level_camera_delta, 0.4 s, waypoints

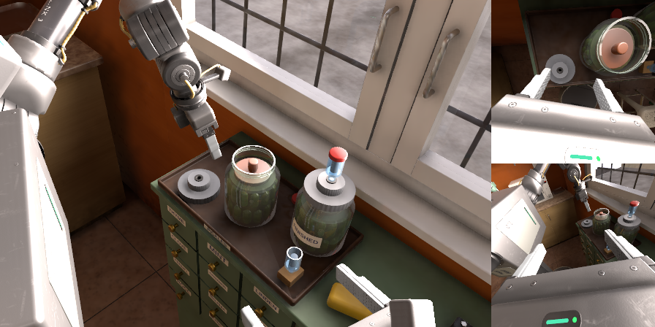R 79 420 237, -43 32 84, 89 0 45, 110. L -55 613 720, 24 96 12, 45 0 -89, 80. Camera 803, 3 69 73, 100 -5 0

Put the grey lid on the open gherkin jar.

R501500500 L475587526482464525500
